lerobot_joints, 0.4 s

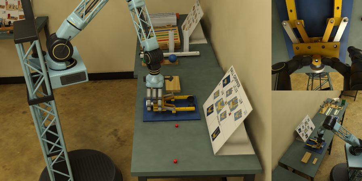R joints -1 43 -34 125 56 28 40, 526 -237 73, 1 1 -100, -45 -89 -1, 22, tips 0 -24 157, 30 98 175, 0 21 159, -30 97 175. Torso joints 617. Camera -23 -1739 1113, 24 82 -52, 95 -32 -7
{"j1.pos": -1.4, "j2.pos": 43.5, "j3.pos": -33.8, "j4.pos": 124.5, "j5.pos": 55.6, "j6.pos": 28.3, "j7.pos": 40.3, "grip.pos": 14, "thumb_x.pos": 0.0, "thumb_y.pos": -23.6, "thumb_z.pos": 157.0, "index_x.pos": 30.3, "index_y.pos": 98.5, "index_z.pos": 175.1, "middle_x.pos": 0.0, "middle_y.pos": 21.5, "middle_z.pos": 159.4, "ring_x.pos": -30.3, "ring_y.pos": 97.2, "ring_z.pos": 175.0, "t1.pos": 616.9}

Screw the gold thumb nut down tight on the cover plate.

{"j1.pos": -8.1, "j2.pos": 47.1, "j3.pos": -41.7, "j4.pos": 124.5, "j5.pos": 63.3, "j6.pos": 33.4, "j7.pos": 73.7, "grip.pos": 5, "thumb_x.pos": 0.0, "thumb_y.pos": -9.9, "thumb_z.pos": 149.7, "index_x.pos": 30.3, "index_y.pos": 98.0, "index_z.pos": 175.3, "middle_x.pos": 0.0, "middle_y.pos": -4.1, "middle_z.pos": 145.1, "ring_x.pos": -30.3, "ring_y.pos": 94.9, "ring_z.pos": 176.2, "t1.pos": 617.1}
